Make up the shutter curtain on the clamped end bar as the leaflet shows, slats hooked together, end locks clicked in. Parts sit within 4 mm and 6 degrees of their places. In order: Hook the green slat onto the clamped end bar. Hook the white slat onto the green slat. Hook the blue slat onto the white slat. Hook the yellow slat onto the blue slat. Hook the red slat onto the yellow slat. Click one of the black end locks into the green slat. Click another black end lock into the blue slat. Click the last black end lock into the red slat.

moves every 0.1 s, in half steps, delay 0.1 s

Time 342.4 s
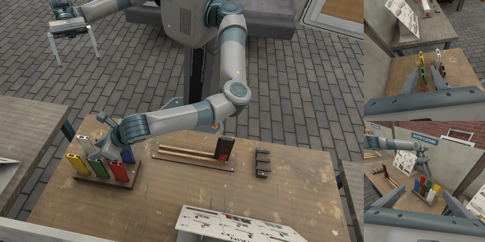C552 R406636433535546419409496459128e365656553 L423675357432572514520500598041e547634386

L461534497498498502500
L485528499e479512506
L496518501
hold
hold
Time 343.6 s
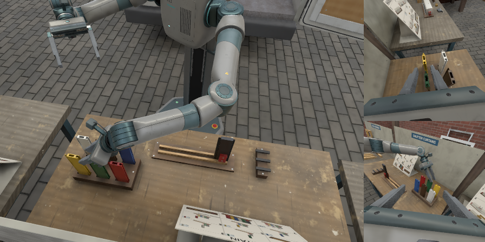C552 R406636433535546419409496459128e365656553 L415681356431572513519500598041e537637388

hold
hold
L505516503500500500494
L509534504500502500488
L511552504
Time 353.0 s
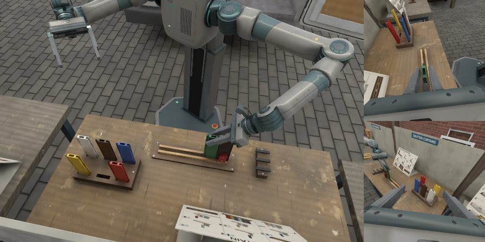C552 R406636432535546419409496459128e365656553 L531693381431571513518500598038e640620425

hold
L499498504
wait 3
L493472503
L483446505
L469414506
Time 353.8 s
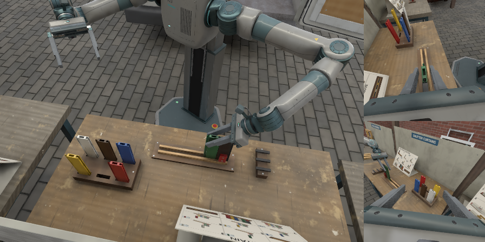C552 R406636432535546419409496459128e365656553 L531693382431571514519499598038e640620425

L455402509
L426414508
L401440505
L382470502
L374488500e417524418
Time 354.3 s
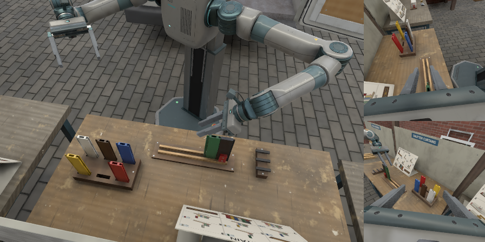C552 R406636433535546419409496459128e365656553 L518675383431571513518500598038e636621420

L372494500498500500500e409520420
L372494500498500500500e402516423
L372496502e394518427
L372496502e393514433
L372498500
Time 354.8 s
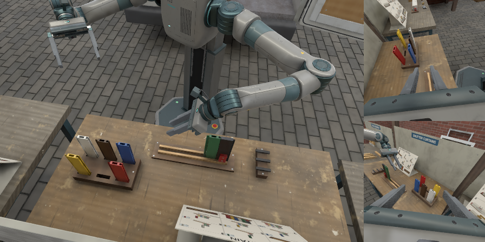C552 R406636432535546419409496459128e365656553 L490674382431571514519500598038e616626403

L374498500
L374498500
L374496500
L372496500
L372496500
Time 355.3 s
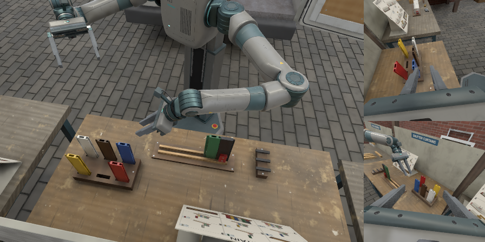C552 R406636432535547419409496459128e365656553 L461674381431571514519500598038e590628391

L372498500
L374498500e370500482
L374498500e369494489
L374496500e371498496
L374496500e366502503
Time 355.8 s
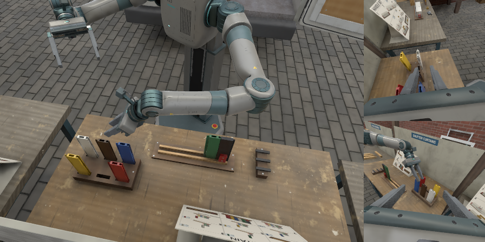C552 R406636432535546419409496459128e365656553 L431674381431571514519499598038e562629386

L376498500
L384508500498498498500
L396520500
L427530502
L458536502
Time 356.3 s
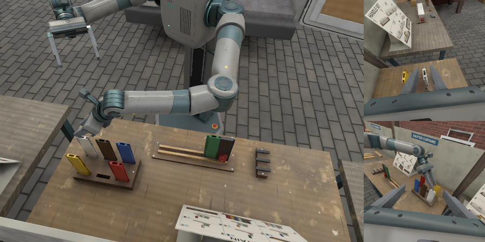C552 R406636433535546419409496459128e365656553 L404675381432572513519500598038e534629388

L484528501498500502500
L496518501
hold
hold
hold
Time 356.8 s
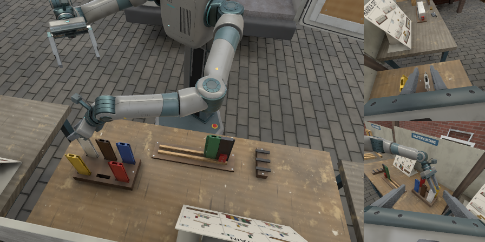C552 R406636433535546419409496459128e365656553 L398681381432572513519500598038e528633390

hold
hold
L504498499
L506498499
hold
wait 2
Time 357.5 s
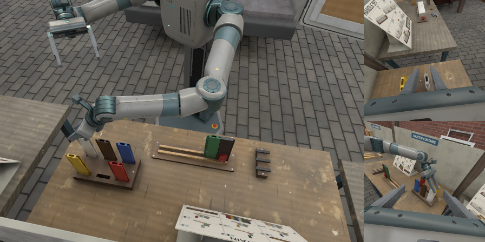C552 R406636433535546419409496459128e365656553 L398681380432572513519500598038e528633390

L507516503500500500497
L509534502500500500491
L511552504e503528504
L511554502502498502497e503530504
L509548502
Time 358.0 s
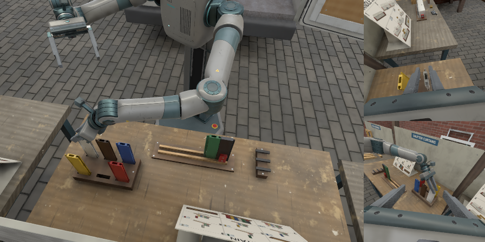C552 R406636433535546419409496459128e365656553 L399687381432572513519500598029e529636390

L506534501
L505520503
hold
hold
L502498502498500500474
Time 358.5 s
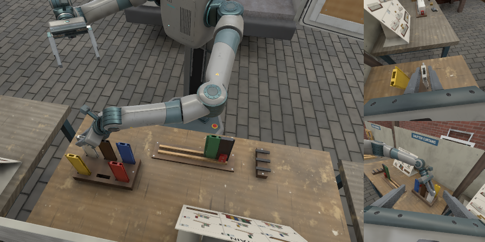C552 R406636433535546419409496459128e365656553 L400694381431571513518499598026e530640390

hold
hold
hold
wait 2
L500472500
L500444500
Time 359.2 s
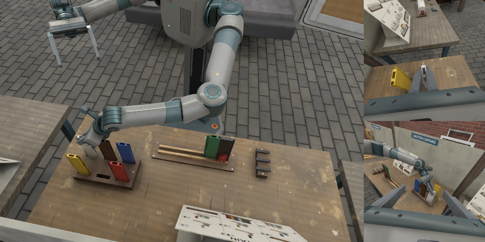C552 R406636433535546419409496459128e365656553 L400694381431571513518500598012e530640390

L500408502
L503388504
L503374504e495434495
L504372501e487430496
L502372502e485430499
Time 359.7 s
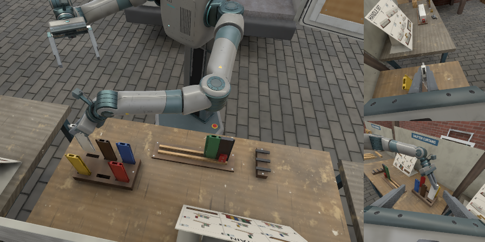C552 R406636433535546419409496459128e365656553 L400673381431571512518500598012e530630389

L502372502e486436503
L511374502e488436502
L525380503e506440501
L560412505
L595444504
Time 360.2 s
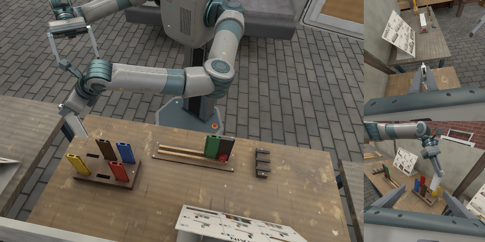C552 R406636433535546419409496459128e365656553 L402645381431571512518500598012e531614389

L619476504
L629488504502502500500
L629496506
L630500508e614506498
L628500508
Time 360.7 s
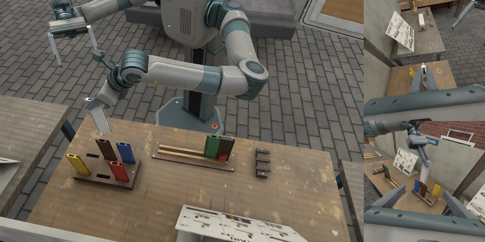C552 R406636433535546419409496459128e365656553 L428640381431571512518500598012e554613386

L629500506
L629500506
L629500506
L628498508
L627500506
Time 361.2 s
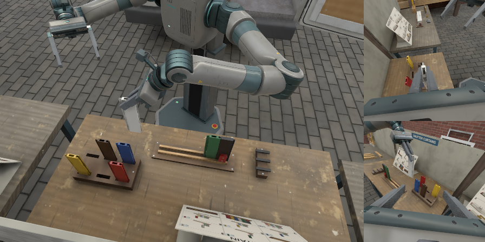C552 R406636433535546419409496459128e365656553 L457640382431571513518500598012e582615389

L628498508
L627500506
L627498506
L627498506
L628498508
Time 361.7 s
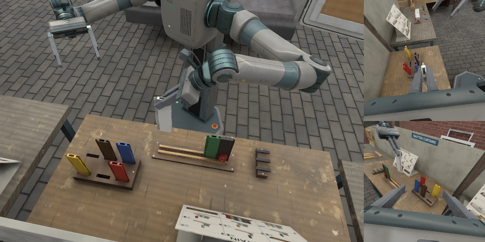C552 R406636432535546419409496459128e365656553 L486640383431571513518500598012e607618398

L625498506
L620500507
L611504505
L589508505
L566510506
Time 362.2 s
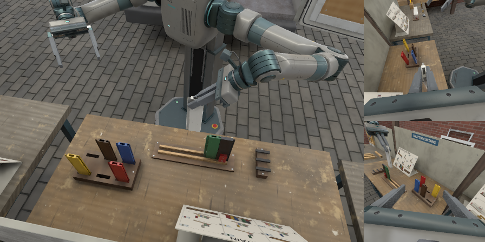C552 R406636432535546419409496459128e365656553 L513641384431571513518500598012e629619413

L538514505
L517516503
L503514504
L498510502
hold
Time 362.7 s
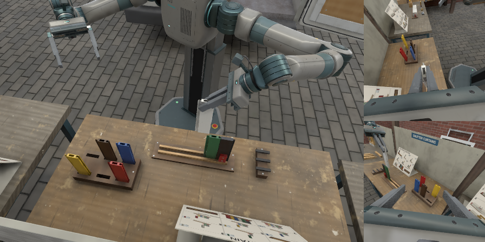C552 R406636432535546419409496459128e365656553 L520644384431571513519499598012e635619420

hold
L501498504
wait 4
L497498505
hold
hold
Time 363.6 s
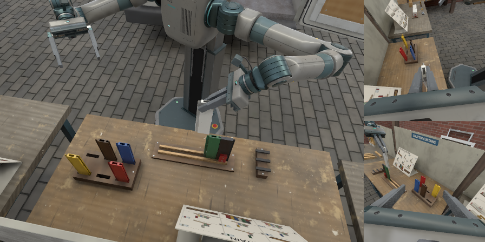C552 R406636432535546419409496459128e365656553 L520645384431571513518500598012e635619420

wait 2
L501502504
L503508504
L505514503
L502514502
L500514502
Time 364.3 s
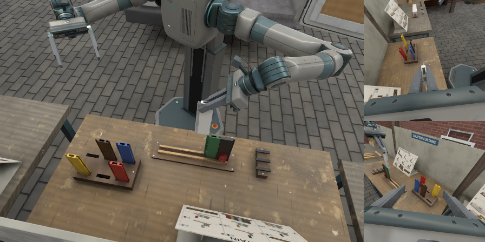C552 R406636432535546419409496459128e365656553 L520646384431571513518499598012e636619420

L498512502
L499512504
L501512504
L501508504
hold
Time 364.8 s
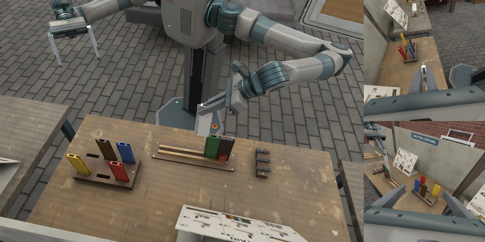C552 R406636432535546419409496459128e365656553 L520650384431571513518499598012e636620421

hold
hold
L498522502
L498548502
L500578502
L500592502
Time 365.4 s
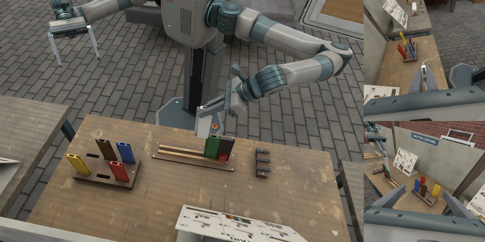C552 R406636432535546419409496459128e365656553 L520654384431571513519500598012e637620421

L500598502
L501600504
L501600504
L501594504
L500580502
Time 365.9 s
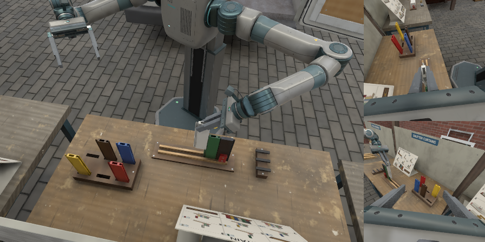C552 R406636432535546419409496459128e365656553 L520677384431571514519499598012e637621422

L500562502
L500548502
L498538502
L498526502
L499514504498500500526
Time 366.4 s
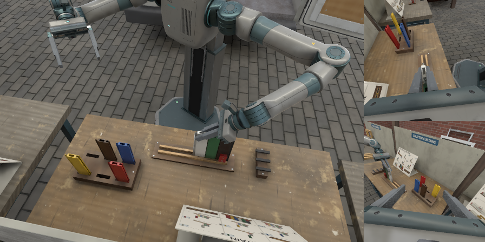C552 R406636432535546419409496459128e365656553 L520691384431571513519500598012e636623420

L501504504
hold
hold
hold
hold
L493474503
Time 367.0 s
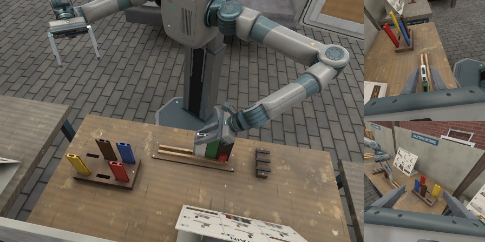C552 R406636432535546419409496459128e365656553 L520694384431571513519500598038e636623420

L485448505
L473418507
L460406506
L435416500500500498500
L411438495
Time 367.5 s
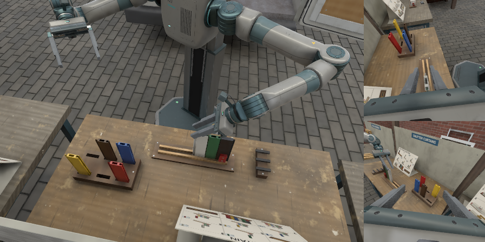C552 R406636433535546419409496459128e365656553 L514680385431571513518500598038e635622419

L391464486
L385484484
L380492482500500500500
L380496482e391516429
L380496482500500498500e390512436
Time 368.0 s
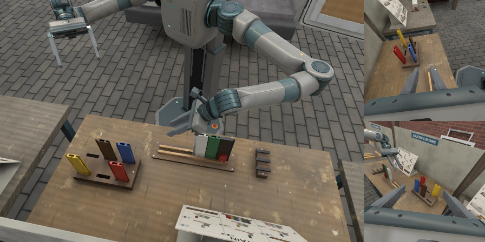C552 R406636432535547419409496459128e365656552 L490674381432572513519500598038e618627404

L382496480e387510442
L382498480e384512449
L382498480e383508455
L380496482
L382498482498498498500
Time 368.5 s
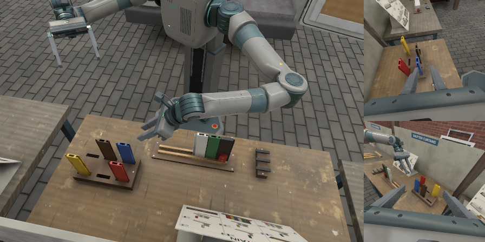C552 R406636432535546419409496459128e365656553 L463674376433573514519499598038e592629392

L391508484
L406522488
L435532492
L463534497
L486528501
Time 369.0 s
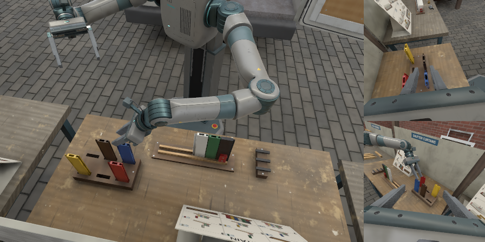C552 R406636432535546419409496459128e365656553 L441678372434574513519499598038e569631386

L494516503
hold
L500502502
hold
hold
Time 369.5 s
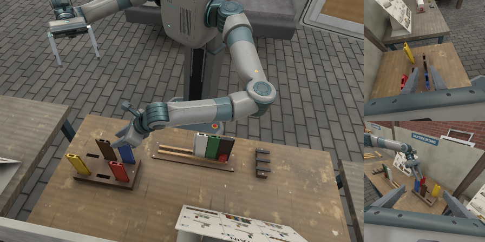C552 R406636433535546419409496459128e365656553 L440681372434574513518500598038e567633386

hold
hold
hold
L502496502
hold
hold
L502498502
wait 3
L503518504500500500497
L505536505
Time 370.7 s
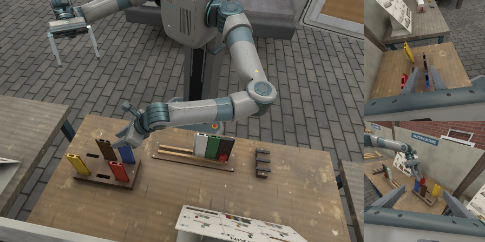C552 R406636433535546419409496459128e365656553 L440681372433574513518500598038e568633387

L507554507500500500494
L507556507500500502491e503524504
L505550505
L503536504
hold
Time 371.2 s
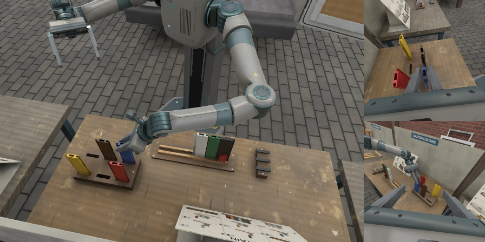C552 R406636432535546419409496459128e365656553 L441693373433573513518499598026e569638387

hold
hold
L500498502500500500474
hold
hold
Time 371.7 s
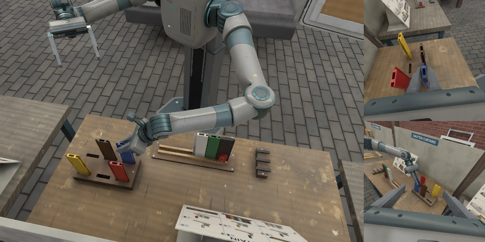C552 R406636433535546419409496459128e365656553 L441695373433573513518499598012e569639387

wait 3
L501472504
L503442504
L509406504
L522390506
L551392512
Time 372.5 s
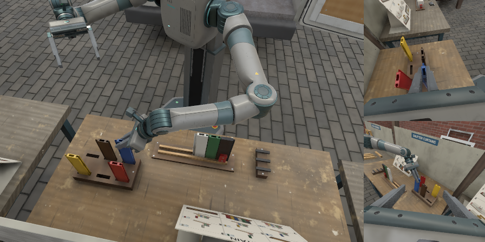C552 R406636432535546419409496459128e365656553 L442686373433573513518499598012e570636387

L579404517e567454508
L600420523
L608428524
L613432525
L613432525
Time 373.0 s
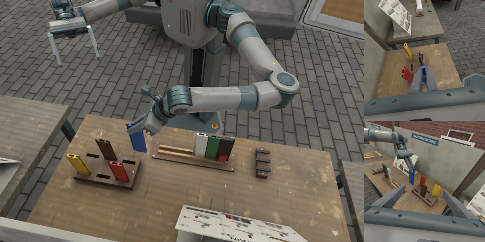C552 R406636433535546419409496459128e365656553 L456667376433573512518500598012e586626390

L613434525
L611434525
L611434525
L611434525
L609440526
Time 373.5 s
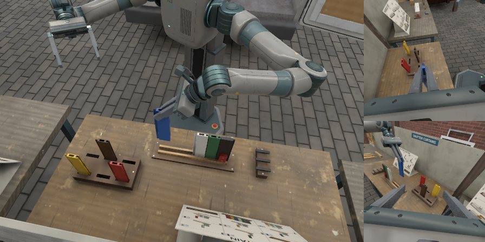C552 R406636432535546419409496459128e365656553 L484651381433573512518500598012e608621399

L605448525
L590470521
L569490517
L539508511
L517516505
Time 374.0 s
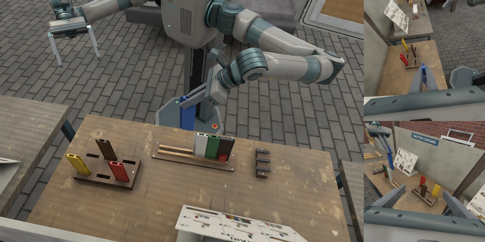C552 R406636433535546419409496459128e365656553 L506642386433573513518500598012e625619410

L503516504
L501510504
hold
L501500504
hold
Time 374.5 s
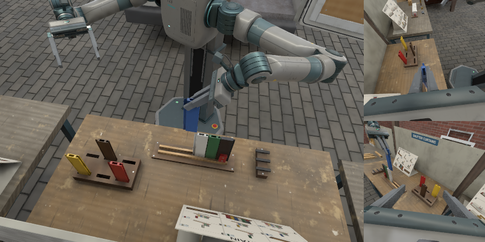C552 R406636432535546419409496459128e365656552 L508645386433573513518499598012e627620412

L498498502
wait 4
L499496504
hold
hold
L499504504
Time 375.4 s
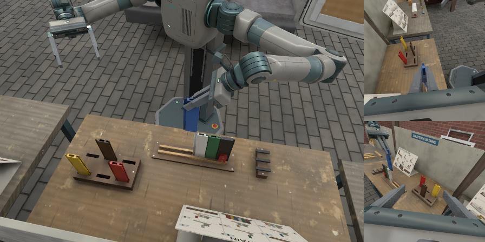C552 R406636432535546419409496459128e365656553 L508645386433573513518499598012e627620412

L500510502
L500514502
L500512502
L501512504
L501512504
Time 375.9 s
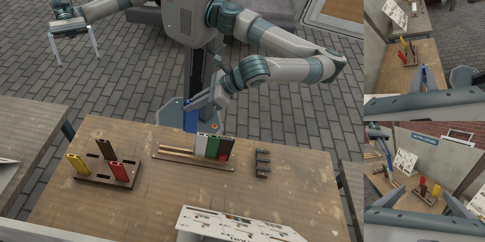C552 R406636432535546419409496459128e365656553 L507648386433573513518499598012e627620412

L501514504
L500514502
hold
hold
hold
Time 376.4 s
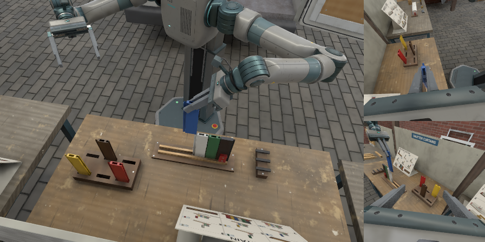C552 R406636433535546418409496459128e365656553 L508649386433573512518500598012e628620412

hold
hold
L500504502
L500494502
L500490502
L500486502
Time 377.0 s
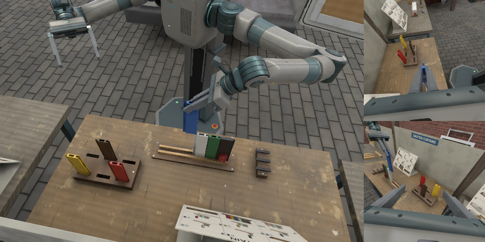C552 R406636432535546419409496459128e365656552 L507649386433573513518499598012e628620412

hold
L501490506
hold
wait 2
L501500504
L501504504
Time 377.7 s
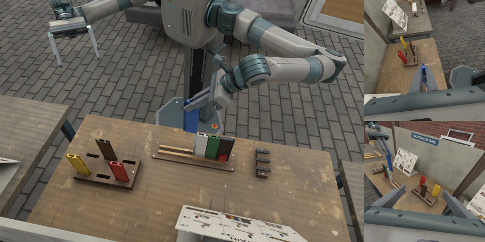C552 R406636432535546419409496459128e365656553 L508647386433573513518499598012e628620412

hold
L501504504
L499506504
L499510504
L498512502
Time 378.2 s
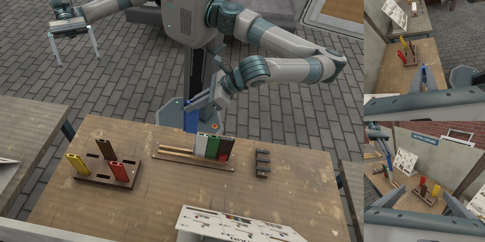C552 R406636432535546419409496459128e365656553 L508648386433573513518499598012e628620412

L500514502
L500516502
hold
hold
L500506502
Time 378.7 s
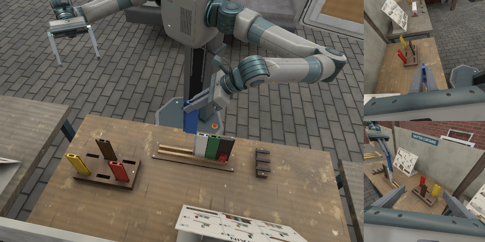C552 R406636433535546418409496459128e365656553 L508649387433573512518500598012e628620412

L500496502
L500490502
L500486502
hold
hold
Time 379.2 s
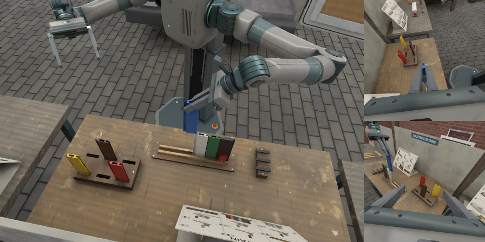C552 R406636432535547419409496459128e365656552 L508648386433573513518499598012e628620412

hold
hold
hold
L500500500
L500502498
L500502498
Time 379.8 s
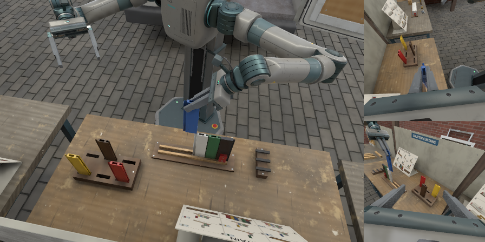C552 R406636432535546419409496459128e365656553 L508647386433573513518499598012e628620412

L500502500
L500506502
L500510502
L499512504
L499512504
